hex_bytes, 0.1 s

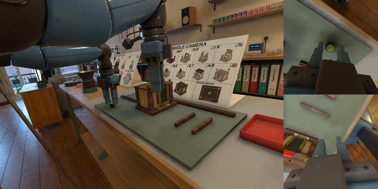R 37 96 397, 0 100 0, -34 0 -94, 30. L -168 197 621, 0 100 0, -85 0 52, 38. Base. Camera 240, -3 28 96, 99 11 0

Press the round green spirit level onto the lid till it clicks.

800800800800800800AF57FD7FF80980080080098E800800800
